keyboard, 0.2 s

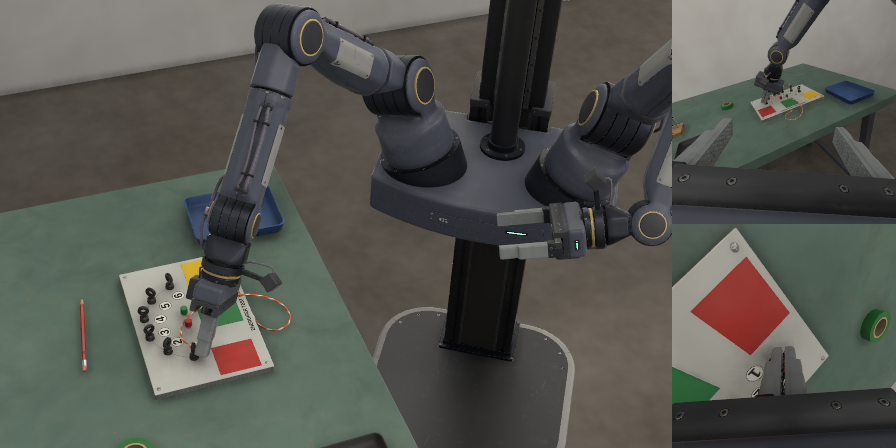R -195 1344 1275, -23 86 -45, -21 -50 -84, 2. L 290 1159 1353, -98 18 6, 10 25 96, 110. Camera 2233, 1 64 76, 100 -2 0

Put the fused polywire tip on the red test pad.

R> d13 r3 s8 x1 L> a1
